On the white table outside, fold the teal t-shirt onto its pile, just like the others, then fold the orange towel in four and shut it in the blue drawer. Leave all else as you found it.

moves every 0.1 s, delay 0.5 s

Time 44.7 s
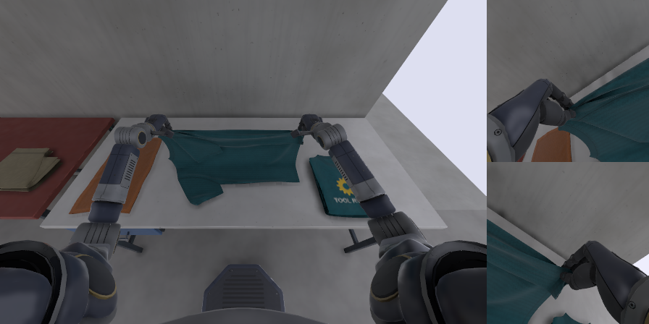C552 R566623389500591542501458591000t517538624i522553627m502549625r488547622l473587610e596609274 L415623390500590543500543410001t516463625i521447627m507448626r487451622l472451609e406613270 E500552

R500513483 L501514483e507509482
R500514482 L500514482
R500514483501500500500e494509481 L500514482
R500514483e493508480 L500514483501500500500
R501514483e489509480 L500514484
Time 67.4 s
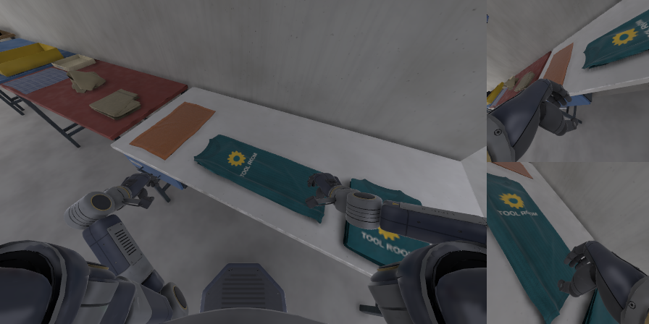C552 R566637322500599517500483599037t515521625i521573625m504573625r487573622l473575609e628555254 L415637322500599517499517401037t515479624i521427625m504427625r488427622l472425609e453633236 E500552

B493469558
B494473551
B494477543
B495481534
B497486525
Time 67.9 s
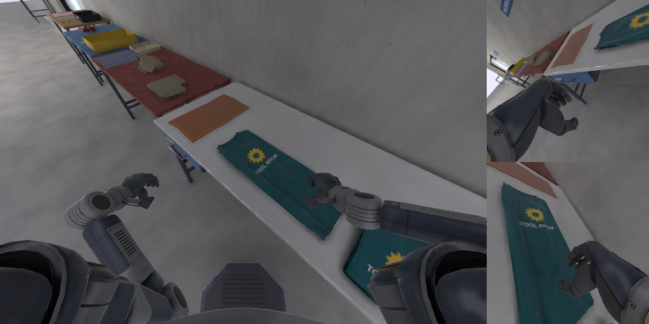C552 R566637322500599517500483599037t515521625i521573625m504573625r487573622l473575609e626555251 L414637322500598517499517402037t515479624i521427625m504427625r488427622l472425609e451633238 E500552

B498491516
B499496507
hold
hold
hold
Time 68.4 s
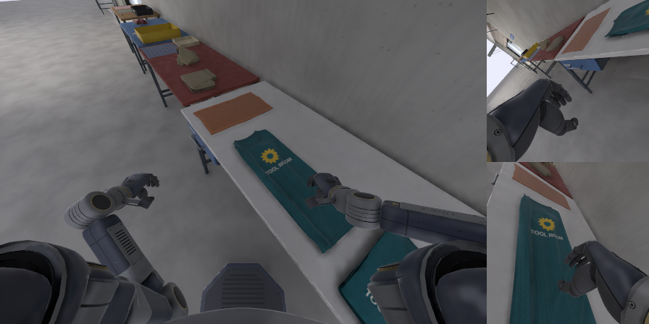C552 R566637322500599517500483599037t515521625i521573625m504573625r487573622l473575609e626555251 L414637322500599517499517402037t515479624i521427625m504427625r488427622l472425609e451633238 E500552

R501499502501500499500
R504498508501499497500e500504502
R506497514502498495500e499505505
R508496520503498493500e499507508
R510494526503498491500e499510509
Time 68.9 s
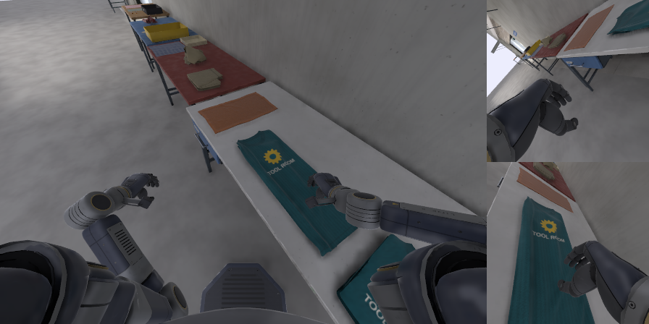C552 R566637322500599517500483599037t515521625i521573625m504573625r487573622l473575609e627555250 L414637322500599517499517401037t515479624i521427625m504427625r488427622l472425609e451633238 E500552

R512492531503498490500e498514510
R514490534503498489500e496517512
R516489537502498488500e497516513
R516487538501499488500e495520515
R516486538500499489500e494521515
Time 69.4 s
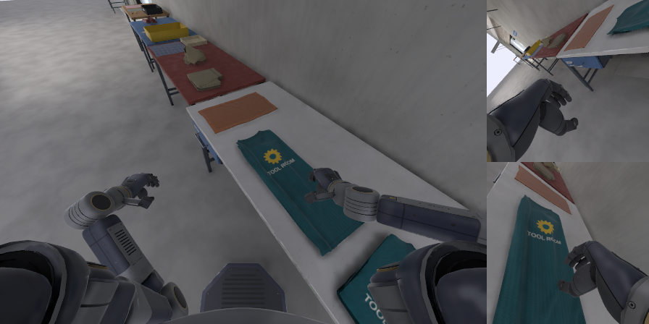C552 R569635328507598520496480598037t515521625i521573625m504573625r487573622l473575609e626557253 L415637322500599517499517401037t515479624i521427625m504427625r488427622l472425609e451633238 E500552

R516486536498498490500e492521516
R516487534496498491500e491523516
R515490531494497493500e488525517
R514493526493496495500e487525516
R511496522491495497500e486524516
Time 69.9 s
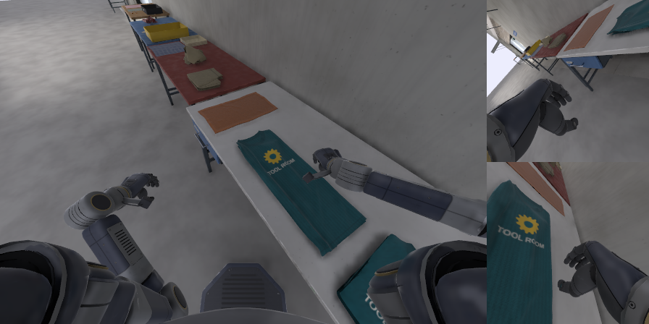C552 R578630348526594524489479597037t515521625i521573625m504573625r487573622l473575609e624566259 L415637322500599517499517401037t515479624i521427625m504427625r488427622l472425609e451633238 E500552

R508500518490493499500e484524516
R505505513490490502500e483523514
R502509509490489504500e483523512
R499512506490488506500e482521512
R496514504491486508500e482519511
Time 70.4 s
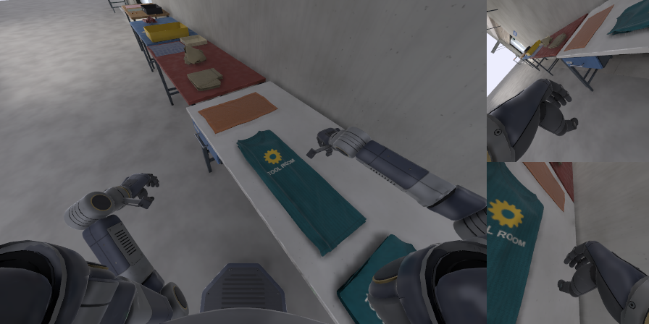C552 R587624366538591516482490598037t515521625i521573625m504573625r487573622l473575609e619579268 L415637322500599517499517401037t515479624i521427625m504427625r488427622l472425609e451633237 E500552

R493516502493485509500e482518509
R490517500495486509500e483517508
R489516498496487510500e484515507
R489514498498488510500e485513506
R489513497499489509500e487511504
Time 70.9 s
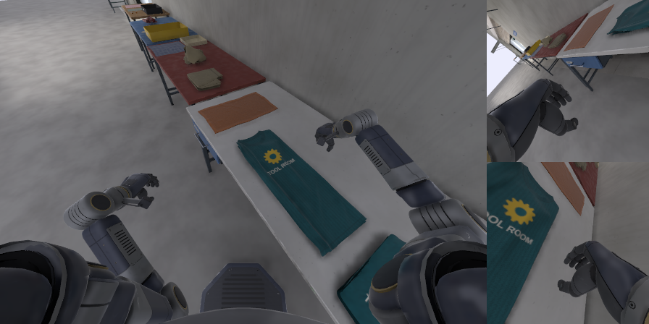C552 R589628373531595503464509593037t515521625i521573625m504573625r487573622l473575609e610591276 L415637322500599517499517401037t515479624i521427625m504427625r488427622l472425609e451633237 E500552

R490511497500490508500e489509504
R491509497500492507500e491507503
R493507497500495505500e493504502
R495504498500497503500e495503502
R498501499
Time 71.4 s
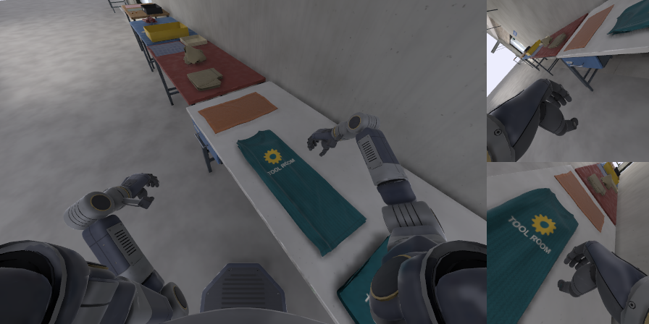C552 R583638373512599499439508579037t515521625i521573625m504573625r487573622l473575609e601600280 L415637322500599517499517401037t515479624i521427625m504427625r488427622l472425609e451633237 E500552

hold
hold
hold
L500500499
L502501501500501499500
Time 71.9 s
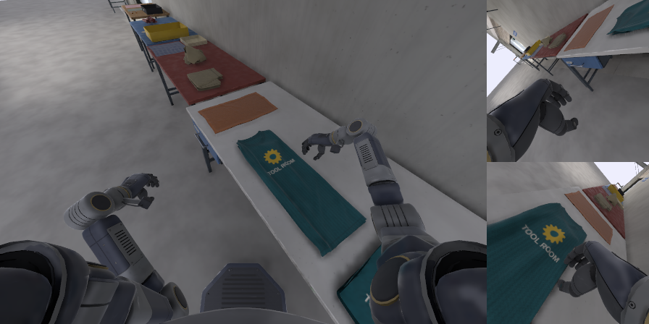C552 R578643372500600500429500570037t515521625i521573625m504573625r487573622l473575609e596604281 L415637322500599517499517401037t515479624i521427625m504427625r488427622l472425609e451633237 E500552

R499499499 L506502503499502498500
L510504506497503497500
L515506508496503496500
L519508510495504496500
L523509512494505495500
L527510513493506495500
L531512513491506495500e479498511
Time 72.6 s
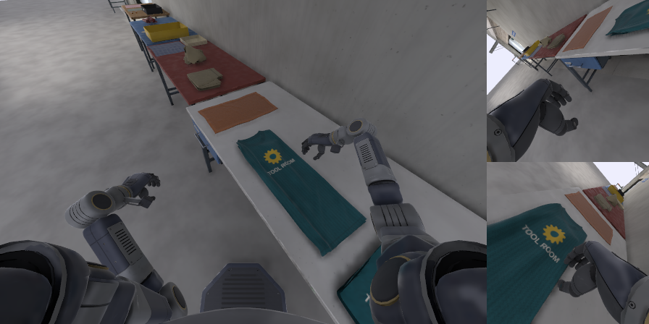C552 R578643372500600500429500570037t515521625i521573625m504573625r487573622l473575609e596604281 L416637323501599516498516401037t515479624i521427625m504427625r488427622l472425609e450633237 E500552

L535513512490506495500
L538513512489506496500
L539513511487506498500
L541513509487505499500
L542513508487504501500
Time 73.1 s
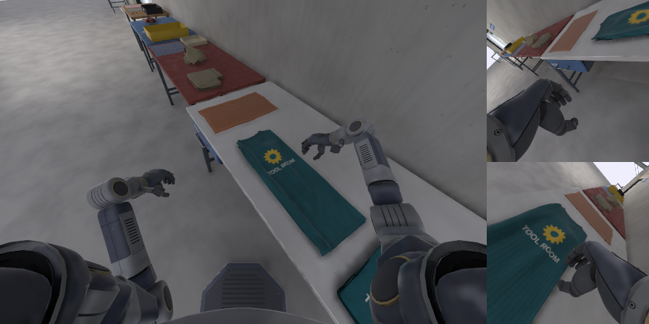C552 R578643372500600500429500570037t515521625i521573625m504573625r487573622l473575609e596604281 L428642329510599505490506401037t515479624i521427625m504427625r488427622l472425609e441633239 E500552

L542512507487502504500
L543510506488501506500e490486541
L543508505490500507500e495484543
L542506505492499509500e501482544
L541504505494497510500e509480545
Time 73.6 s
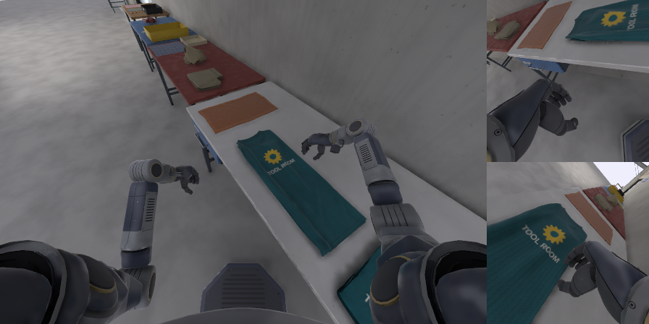C552 R578643372500600500429500570037t515521625i521573625m504573625r487573622l473575609e596604281 L450650334515597480479483404037t515479624i521427625m504427625r488427622l472425609e428630251 E500552

L541501506496496511500e516479543
L543500506500493511500e522478540
L545499507505490509500e526479535
L545497508509488507500e530480529
L545494508511488506500e534481525
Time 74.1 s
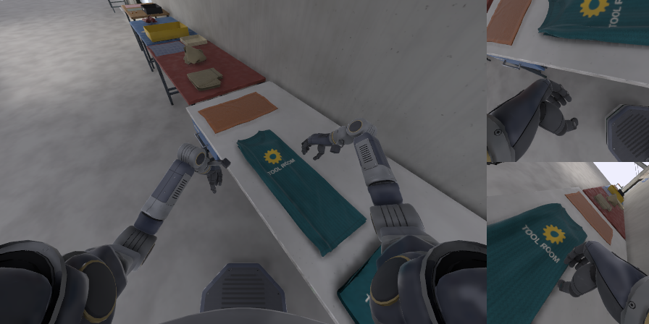C552 R578643372500600500429500570037t515521625i521573625m504573625r487573622l473575609e596604280 L473655337502591459481460410037t515479624i521427625m504427625r488427622l472425609e424622273 E500552

L544491507512488504500e535481521
L543490505513489502500e535481517
L541488504513490500500e533482513
L538487502513491499500e532484509
L535486501512492498500e530485506
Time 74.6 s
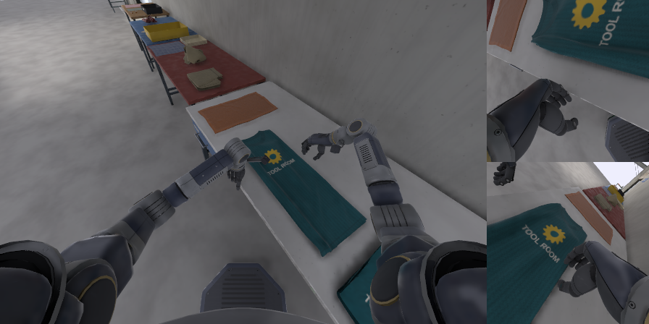C552 R578643372500600500429500570037t515521625i521573625m504573625r487573622l473575609e596604280 L497656341491591461503461408037t515479624i521427625m504427625r488427622l472425609e437610294 E500552

L531486500511494497500e526486504
L526487499510495497500e522488502
L521489498508496497500e519491500
L516491498506497497500e515493500
L511494498504498498500e510495500
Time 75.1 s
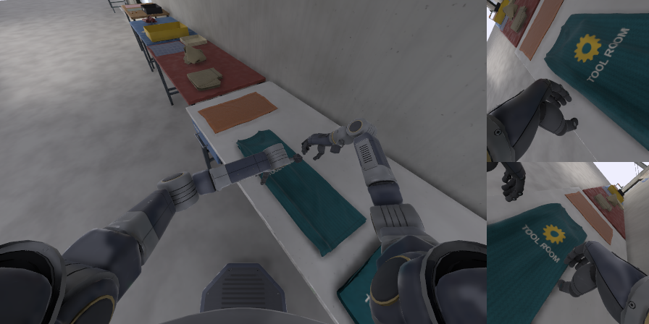C552 R578643372500600500429500570037t515521625i521573625m504573625r487573622l473575609e596604280 L521650345493598482524484404037t515479624i521427625m504427625r488427622l472425609e456600302 E500552

L505496499502499499500
hold
hold
hold
hold
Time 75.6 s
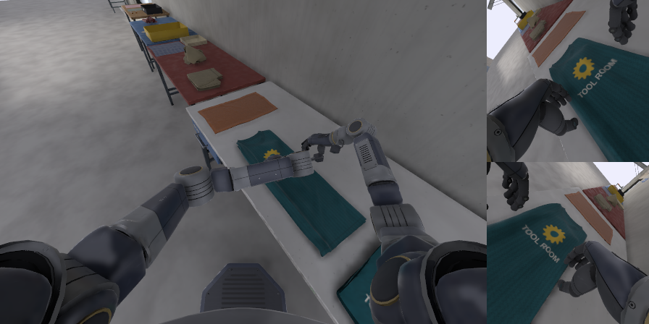C552 R578643372500600500429500570037t515521625i521573625m504573625r487573622l473575609e596604280 L535644346499600498532498405037t515479624i521427625m504427625r488427622l472425609e467594303 E500552

L499499498
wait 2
R499504499t500498500i500502500m500501500r500501500l500502500 L499504499t500502500i500498500m500498500r500497500l500498500
R499509499t500490500i500510500m500510500r500510500l501507500 L499510499t500511500i500490500m500489500r500489500l500489500
R499512498t500484500i500516500m500516500r500515500l500514500 L499512499t500516500i500484500m500484500r500486500l500484500
R499512498r500514500 L499511499r500487500
R499511499 L499511499501500500500
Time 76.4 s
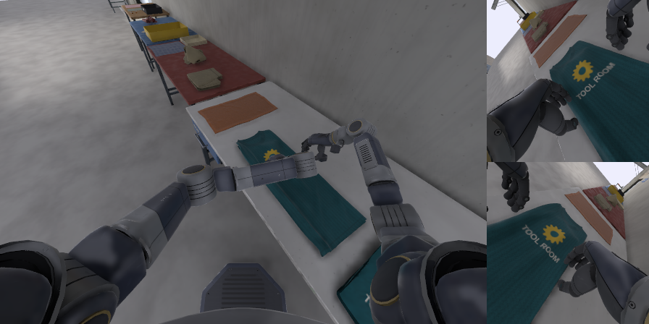C552 R578643372500600500429500570037t515521625i521573625m504573625r487573622l473575609e596604280 L537643346500600500533500406037t515479624i521427625m504427625r488427622l472425609e468594303 E500552

R499511499l500503499 L498512499
R499511499 L499512499
R499511499 L499511499
R499511499501500500500 L499511499
R499510499 L499510498
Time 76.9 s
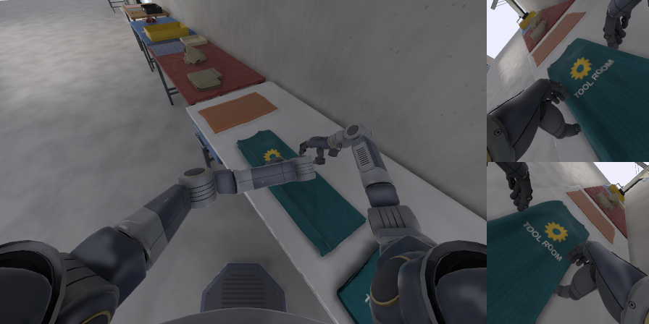C552 R578648372500600500429500570065t515507625i521587626m504587625r487587622l472589609e594606280 L537648346500600500533500406066t515493624i521413625m504413625r487413622l472409609e469596302 E500552

R499505499 L499506498
hold
hold
hold
hold
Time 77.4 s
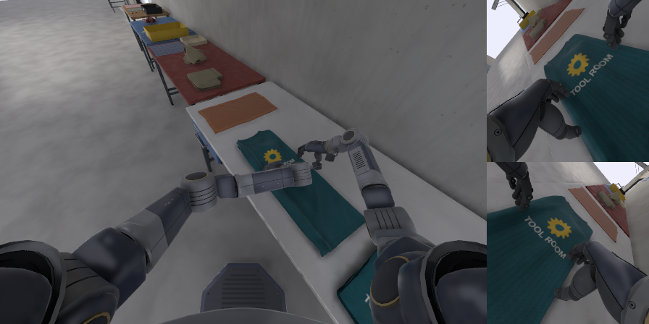C552 R578655372500600500429500570069t515505625i521589625m504589625r487590622l473591609e593607279 L537655346500600500533500406070t515495624i521411625m504411625r487410622l472409608e469598300 E500552

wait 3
R498503498 L499503500
R498507498 L500507500
R498509498 L500509499
R498509499 L500509500
R498509499 L500509500
R498509499 L500509499
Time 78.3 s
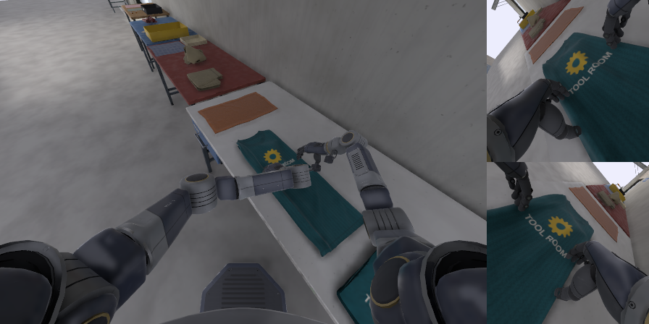C552 R578657372500600500429500570069t515505625i521589625m504589625r487590622l473591609e592608279 L537657346500600500533500406070t515495624i521411625m504411625r487410622l472409608e469599300 E500552

R498508498 L500509499
R498507498 L500508500
R499505499
L499501499
Lm501500500
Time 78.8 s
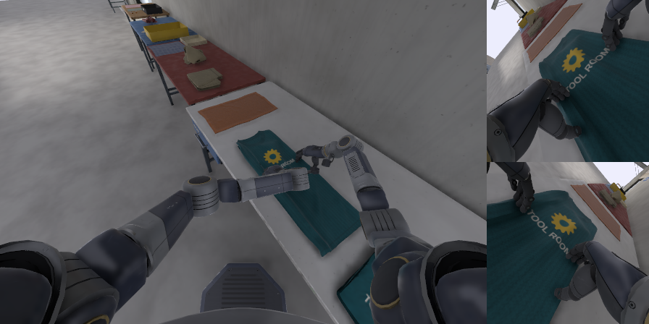C552 R578662372500600500429500570069t515505625i521589625m504589625r487590622l473591609e591609279 L537662346500600500533500406070t515495624i521411625m504411625r487410622l472409608e471600298 E500552

hold
hold
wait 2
R499501499r501500499 L499501499
R499503499 L499503499e501498501
L499503499
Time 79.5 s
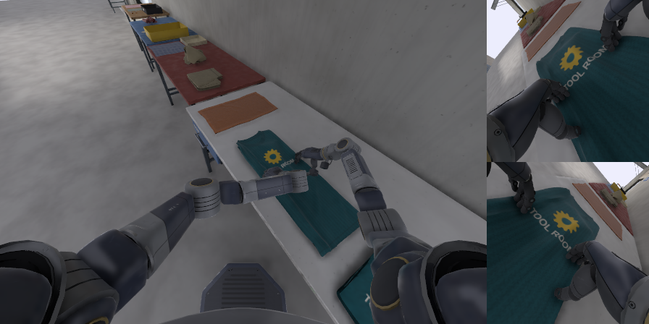C552 R577665372500600500429500570069t515505625i521589625m504589625r487590622l473591609e590610279 L538665347500600500533500406070t515495624i521411625m504411625r487410622l472409608e472601298 E500552

Rm500501501
Rr499500501
Lt500500501m500500501
Rt501502500i500498500m500498500r499497501l500498500 Lt500497500i500504500m500503500r500502500l500503501
Rt500505500i500496500m500495500r500495500l500495500 Lt500495500i500506500m500505500r500504500l500507501
Ri500495500l500496500 Lt500496500i500506500m500505500r500504500
Rt500505500i500495500m500495500r500495500l499500499 Lt500495500i500506500m500505500r500505500l500505500
Rt500505500i500495500m500495500r500495500l499503498 Lt500495500i500505500m500505500r500505500l500504500
Rt500505500i500495500m500495500r500495500l499503498 Li500506500m500505500r500505500l500504500
